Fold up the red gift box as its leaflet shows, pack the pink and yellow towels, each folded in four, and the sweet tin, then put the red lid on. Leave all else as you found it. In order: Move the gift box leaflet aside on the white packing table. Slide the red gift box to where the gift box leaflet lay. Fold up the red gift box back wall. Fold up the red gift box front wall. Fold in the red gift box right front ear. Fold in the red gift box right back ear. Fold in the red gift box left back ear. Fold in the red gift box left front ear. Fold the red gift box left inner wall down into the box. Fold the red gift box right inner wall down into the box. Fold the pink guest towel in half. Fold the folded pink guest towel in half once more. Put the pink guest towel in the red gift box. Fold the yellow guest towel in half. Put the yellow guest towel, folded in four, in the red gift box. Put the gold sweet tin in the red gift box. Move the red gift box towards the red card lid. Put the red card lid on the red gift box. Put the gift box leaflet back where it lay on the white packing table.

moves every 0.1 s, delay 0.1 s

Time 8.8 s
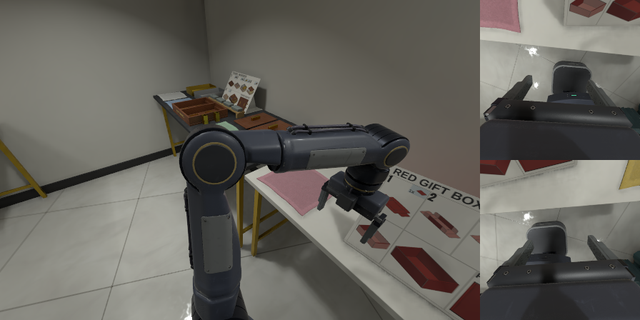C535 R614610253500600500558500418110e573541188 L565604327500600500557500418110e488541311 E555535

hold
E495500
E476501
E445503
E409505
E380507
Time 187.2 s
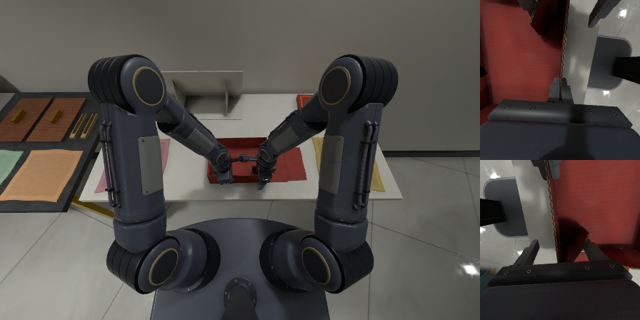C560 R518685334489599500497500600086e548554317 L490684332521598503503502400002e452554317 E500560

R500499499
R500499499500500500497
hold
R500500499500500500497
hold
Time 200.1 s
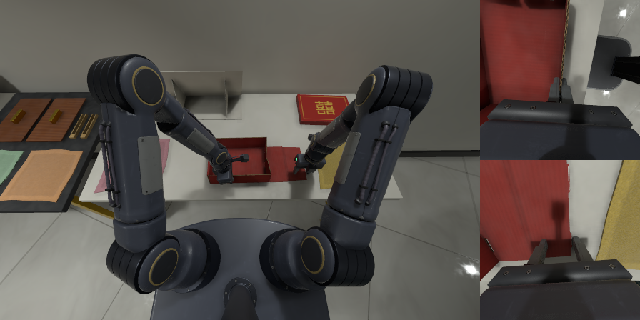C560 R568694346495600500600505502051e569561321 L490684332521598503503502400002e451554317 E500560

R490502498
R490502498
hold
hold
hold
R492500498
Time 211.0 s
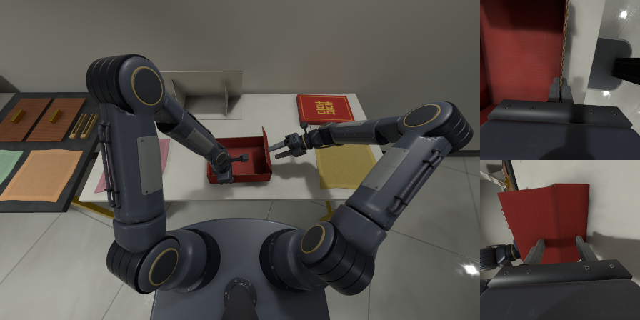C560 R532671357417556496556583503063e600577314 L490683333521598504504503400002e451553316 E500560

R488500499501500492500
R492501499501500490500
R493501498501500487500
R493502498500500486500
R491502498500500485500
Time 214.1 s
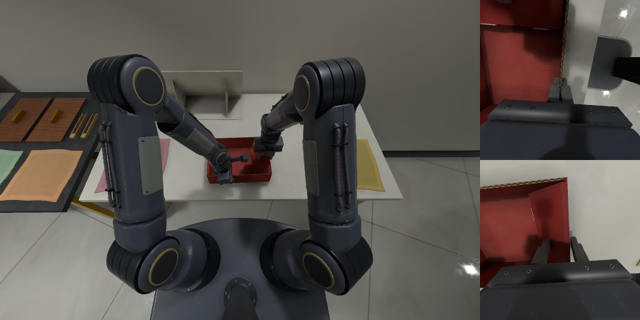C560 R527680357499600500600501504042e536555317 L490684333521598503504503400002e452554316 E500560

R506508499
R503511499
R501515499
R499516499 L500499499
R499514498500500500505
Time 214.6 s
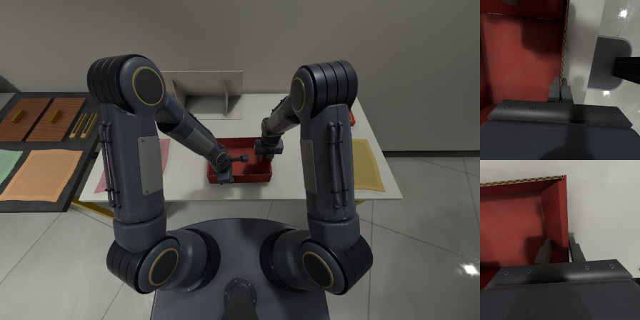C560 R528686357500600500600500504034e536558319 L490684332521598503503503400002e452554316 E500560

R499512498
R499511499
R499507500
R500503499
hold
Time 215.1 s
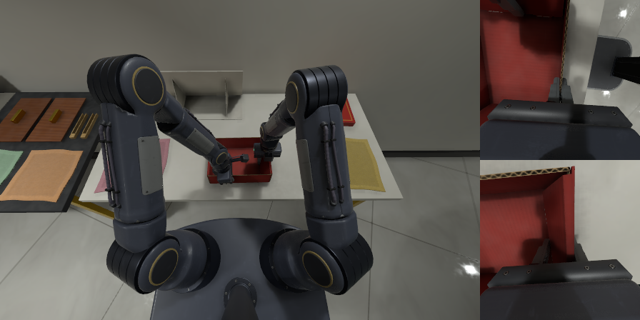C560 R527691357500600500600500504039e534562322 L490684332521598503503503400002e452554316 E500560

hold
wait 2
R502500499500500500492
R503500500
R504499500
R505499500
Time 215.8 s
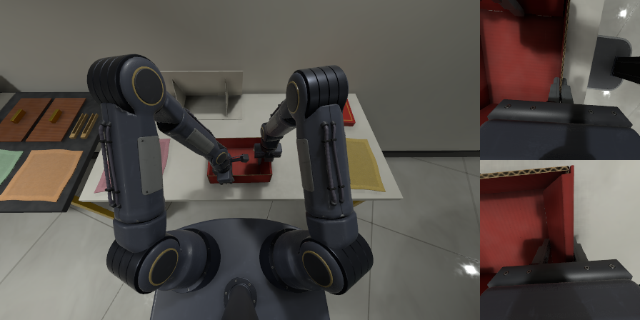C560 R527691357499600500600501504039e535562323 L490684332521598503503502400002e452554316 E500560

R505499499500500501500
R506499500500500500492
R506499500
R505500500501500499492
hold
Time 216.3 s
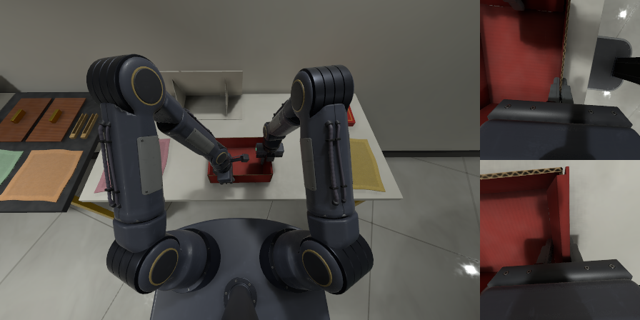C560 R529691357498600499600502504026e538562323 L491683333522598503503503400002e451554317 E500560

R504500500501500499492
hold
R503500500501499498492
R502500500
R501500500500500499493
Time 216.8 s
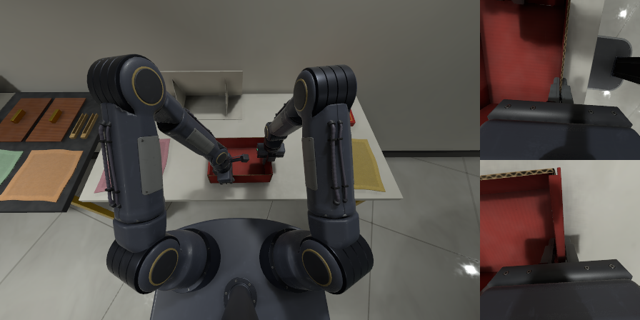C560 R530691357498600500600502504016e538562323 L490684332521598503503503400002e452554316 E500560

R501500500500500499500
R500500500501500499495
hold
R500500499
hold
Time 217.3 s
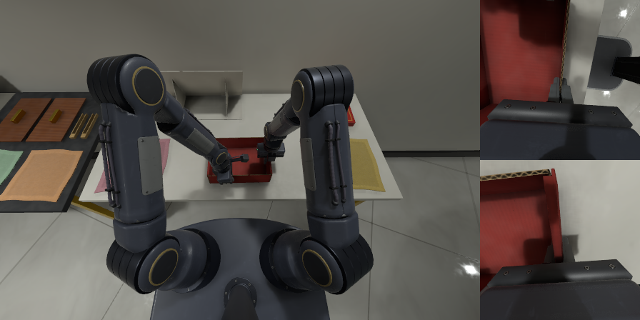C560 R530691357499600500600501503009e537562323 L490683332521598503503503400002e452553316 E500560

hold
R499503499
R499506499
R499509499
R499511499
R499513499
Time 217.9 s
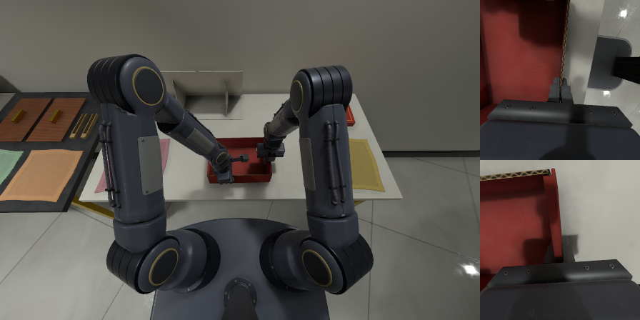C560 R530691357500600500600500503009e537562324 L490684333521598503503503400002e452554317 E500560

R500514499500499501500
R500514499500499501507
R500512498
hold
hold
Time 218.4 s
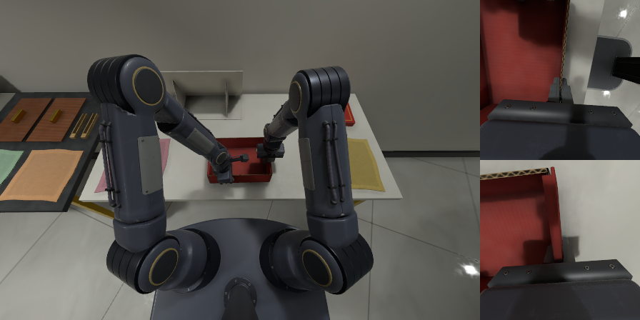C560 R530692358500600501600500503009e537563324 L490684333521598503503503400002e452554317 E500560

hold
hold
hold
R500502498499499500525
R500499498
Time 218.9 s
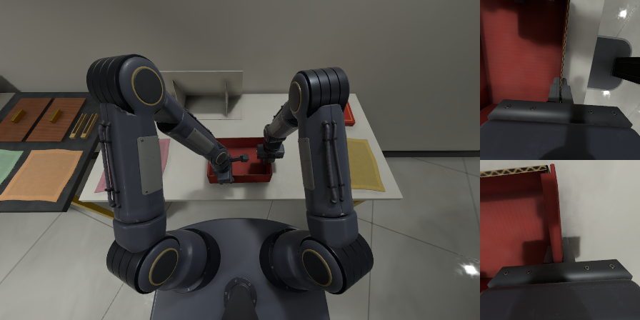C560 R530694358499600501600501504009e537564325 L490683333521598503503502400002e451554317 E500560

R498496498
R499491498
R500475499e498482487
R500459499e499472478
R499447500e503466471
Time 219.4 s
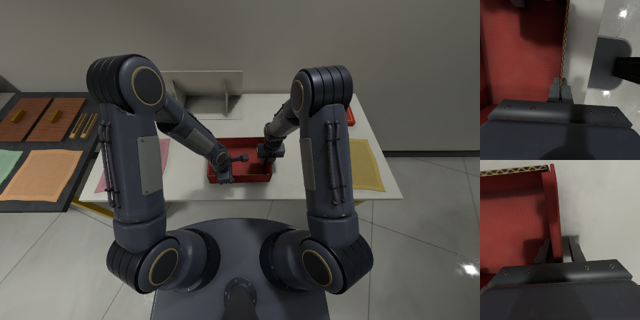C560 R530690357499600500600501504034e537561322 L490683332521598503503502400002e451553316 E500560

R496449499e505470472
R486465499e497482481
R478484498e488494491
R482496498e489501498
R492499499e495502500
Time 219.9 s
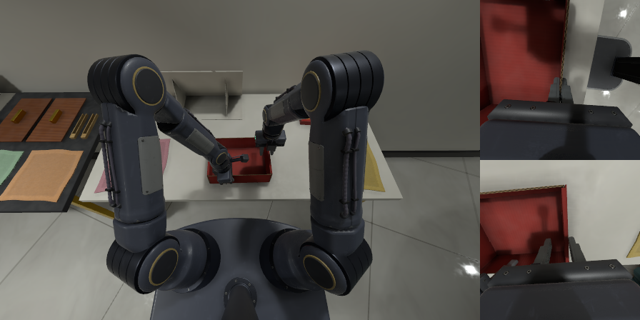C560 R526670357499600500600501505034e536549311 L490684332521598503503502400002e452554317 E500560

Re500501501
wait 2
R500500499
hold
R500501499
hold
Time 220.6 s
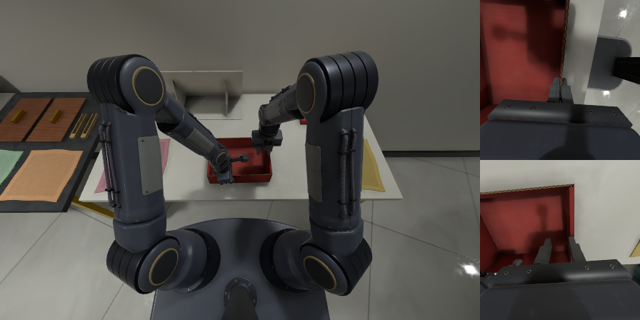C560 R524670357499600500600501504034e535549310 L490684332521598503503502400002e452554317 E500560

hold
hold
R501504499
R501508499
R501510499
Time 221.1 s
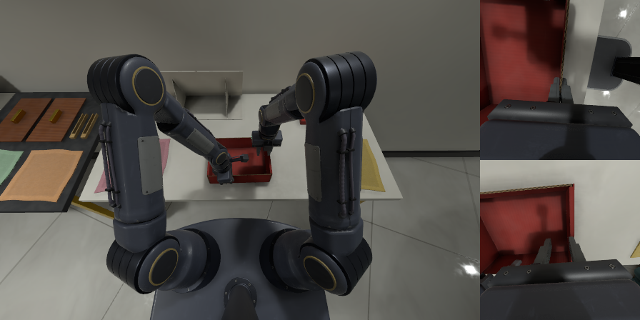C560 R524671357499600500600501504034e535549311 L490684332521598503503502400002e452554317 E500560

R500507499
R500505499
R500506499
R500506499500500500500
hold
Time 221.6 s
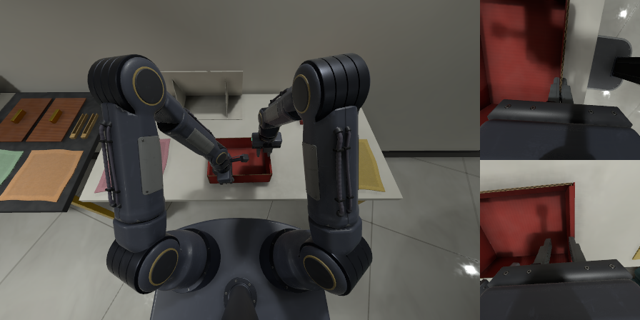C560 R524673357500600500600500504034e534551313 L490684333521598503503503400002e452554317 E500560

hold
L500499499500500500538
hold
hold
hold
hold
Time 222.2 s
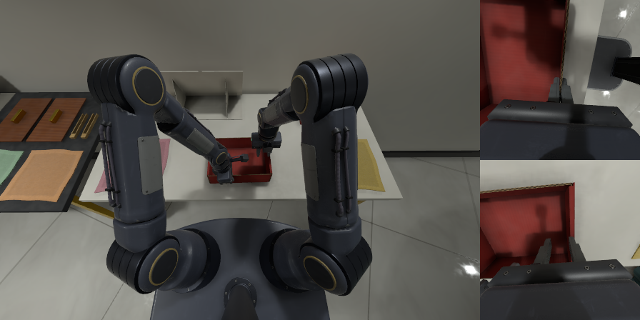C560 R524673357501600500600499504034e533551312 L490684333521598503503502400004e452554317 E500560

hold
hold
hold
R500497499 L500492500
R500481499 L500478500
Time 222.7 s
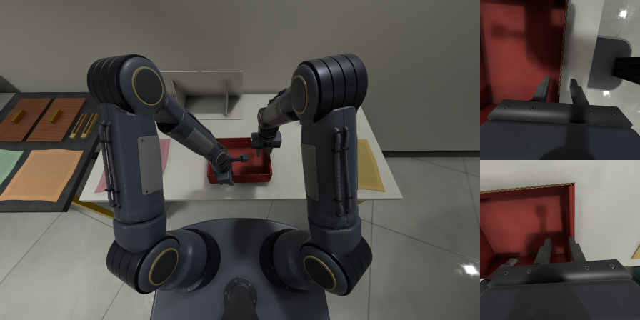C560 R524673357501600500600499504034e533551313 L490684333521598503503503400040e452554317 E500560

R498472506500500501506 L500466499
R496475520 L500461498
R496488523 L500471499500496501500
R498496514 L501484503499489502500
L502494504498483503500
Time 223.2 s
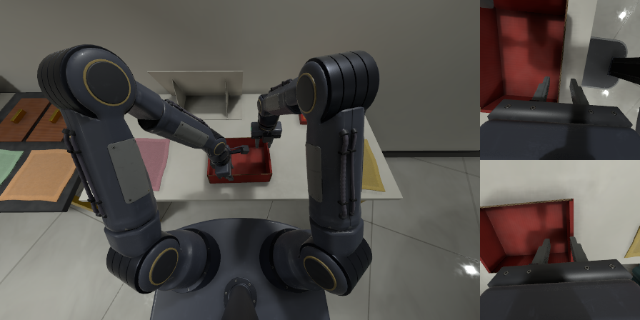C560 R523664363500600500600500504040e535549311 L490669333521598504505503400040e445545307 E500560

L501496505497481503500
R500500499 L501497505497480503500
L501497505498480503500
L501497504498481503500
R500499499 L501496504498481503500
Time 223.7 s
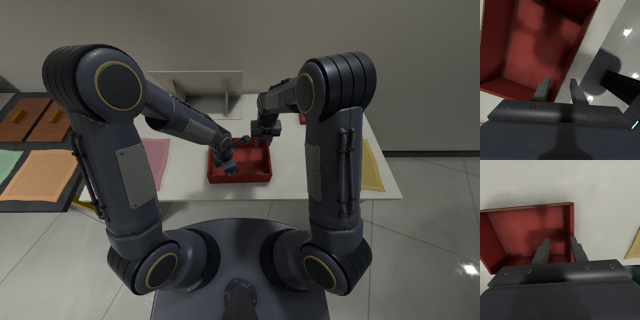C560 R523664364500600500600500504040e535549311 L490667335514599505537499407040e452542304 E500560

L500496504497481503500
L501496504497481503500e517499495
L501496505498480503500
L501496504498480503500
L500496504498481503500
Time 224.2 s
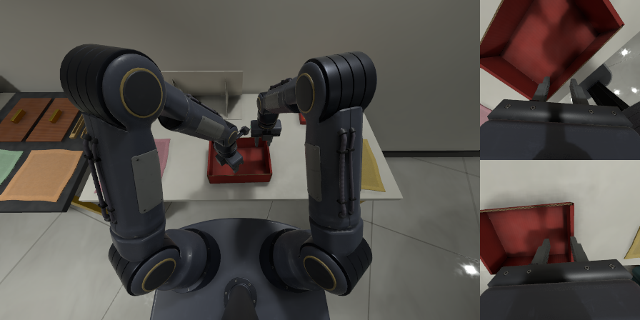C560 R523664364500600500600500504040e535549311 L491665338507600504567498425040e460541301 E500560

L500497504497481503500
L501496504498481503500
L501496504498481503500
L501497503498485502500
L500499501499492501500
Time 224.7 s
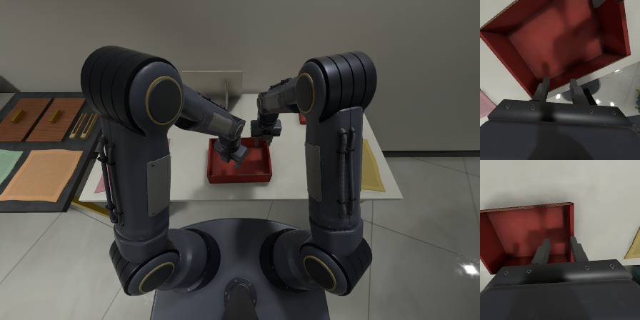C560 R523664364500600500600500504040e535549311 L491663340501600501588500452040e466542299 E500560

hold
hold
L500499499
R499499500
R497500504500501500500
R493500511500503500500e503508510
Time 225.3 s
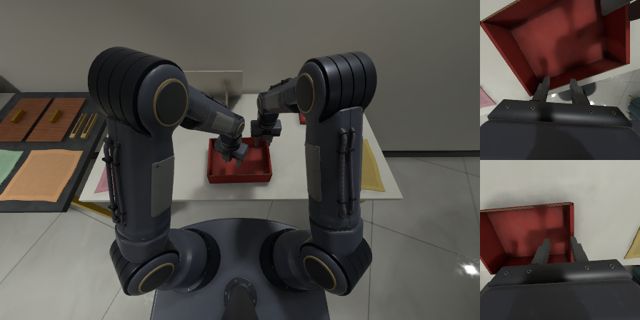C560 R522664364500600500600500504040e534550311 L491663341500600500591500459040e468542299 E500560

R489501519499506500500e507514517
R486501527499509499500e509519522
R486501532499511499500e510524524
R487499536500514500500e512527525
R492498536501517500500e514528523
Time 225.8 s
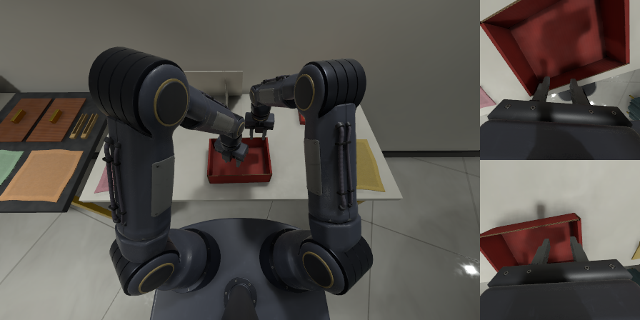C560 R517665375501600498600499492040e538557319 L491663341500600500591500458040e468542299 E500560

R496496536502519500500e515528522
R501496531502518500500e515525518
R504496525501515501500e513521514
R505497517501511501500e509516510
R503498509501506500500e505509505
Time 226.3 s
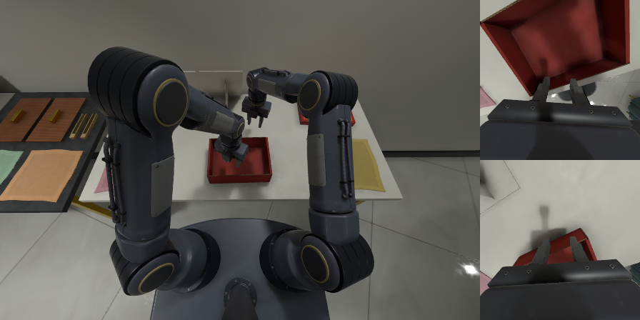C560 R515664392500600499593500463040e544569329 L491663341500600500591500458040e468542299 E500560

R501499502
hold
R500500499500500500500
hold
B501502502
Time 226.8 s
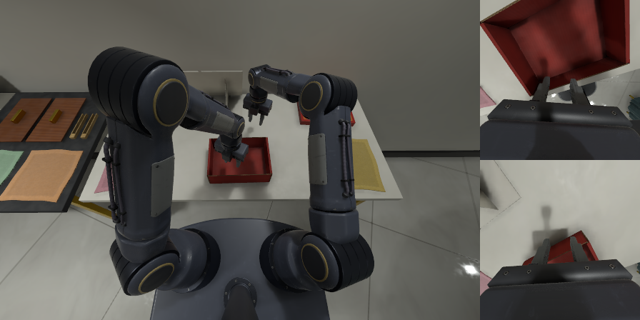C560 R516663395500600500591500458040e546571330 L491663341500600500591500458040e468542299 E500560

B502510508
R499499499 B505521518
B507534529
B509545539
B511555546
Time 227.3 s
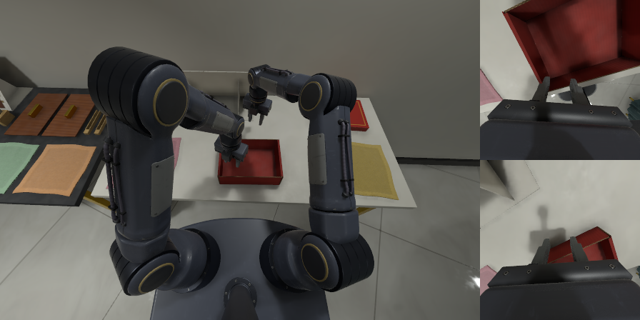C560 R515664395500600500591500458040e548572329 L490663341500600500591501458040e470542299 E500560

B512561552
B512566557
B512569560
B513569559
B512564555
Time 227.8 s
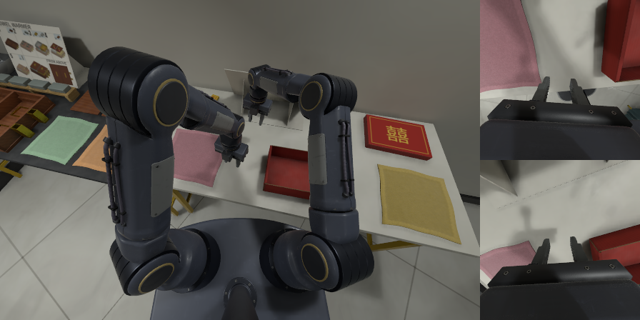C560 R516663395500600500591500458040e551571328 L491663341500600500591500458040e472542298 E500560

B512560552
B510553547
B509544538
B507533528
B505521518
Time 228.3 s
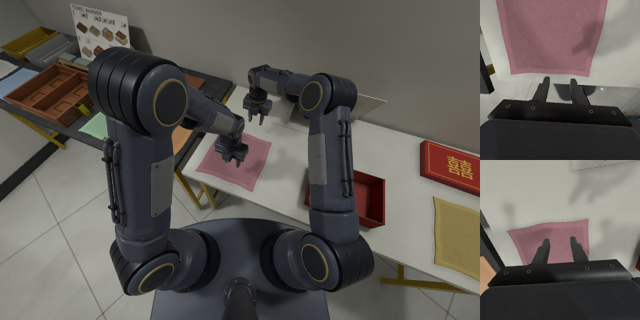C560 R517663394501600500591499458040e549571329 L492663341500600500591500458040e471542298 E500560

hold
hold
hold
hold
hold
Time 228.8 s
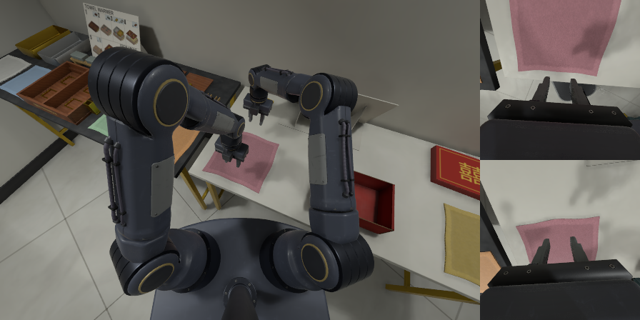C560 R516663395500600500591500458040e545571330 L491663341500600500591500458040e467542299 E500560

R499517500 L499518499
R500534500 L500536498
R501546500 L500547498
R500544501 L501545498
R499544500 L501545497
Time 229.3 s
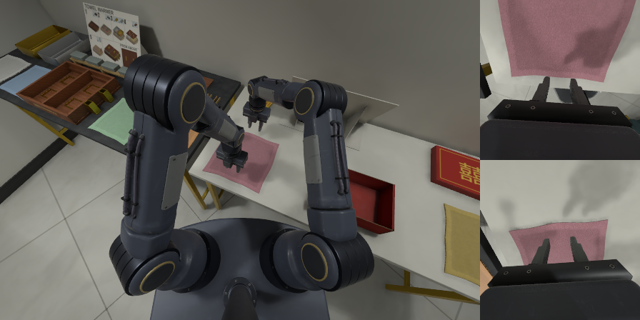C560 R516677395500600500591500458040e545578333 L491677341500600500591500459040e472548306 E500560

R499542500 L500542498
R499529499 L500529499
R500515499 L500515499
R500507499 L500508499
R500507499 L500506499
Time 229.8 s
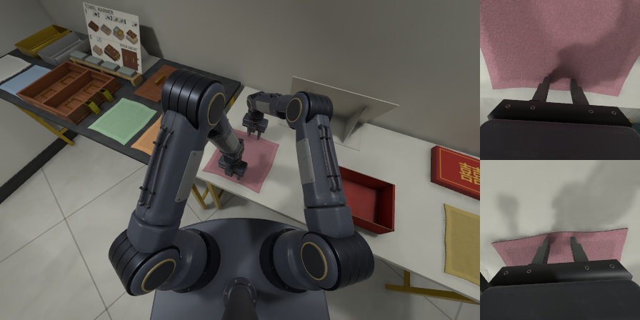C560 R516693395500600500591500458040e543588336 L491693340500600500591500459040e478560315 E500560

L500504499
R500502499
hold
hold
R500502499500500500497 L500503499500500500497
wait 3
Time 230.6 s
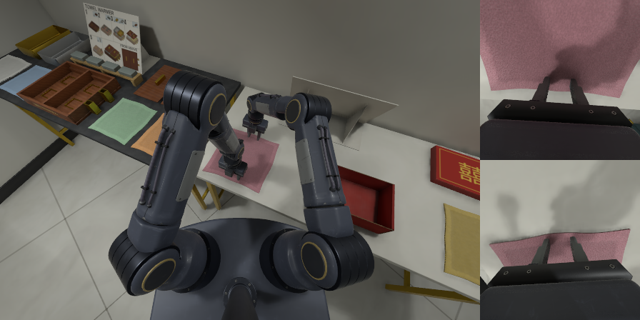C560 R516694396500600500591500458040e542590337 L492694341500600501591500458040e479562317 E500560

R500502499500500500497 L500503499500500500497
L499503499500500500497
R500502499500500500497
L499503499500500500497
R500502499500500500497
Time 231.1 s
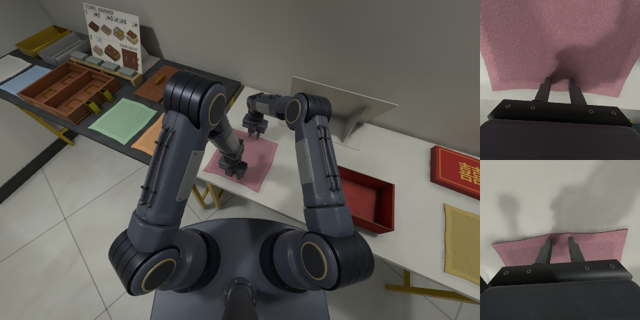C560 R516694396500600500591500458032e542590337 L492694341500600501591500458034e478561317 E500560

L499503499499500500497
R501502498500500500497
L499503499500500500497
R500502499500500500497
L499503498500500500497
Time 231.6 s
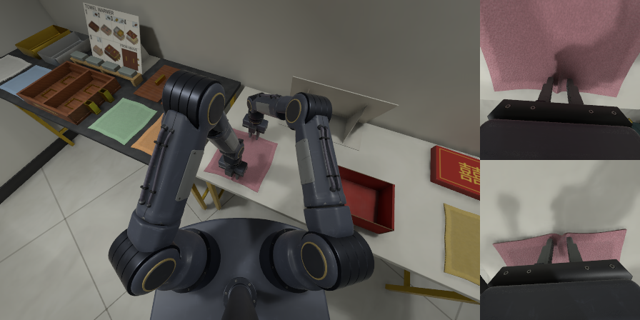C560 R516694396500600500591500458026e543590337 L492694341500600500591500458026e478562317 E500560

R500502499500500499497
L499503498500500500497
R501502498500500500497
L499503498500500500497
R500502498500500500497
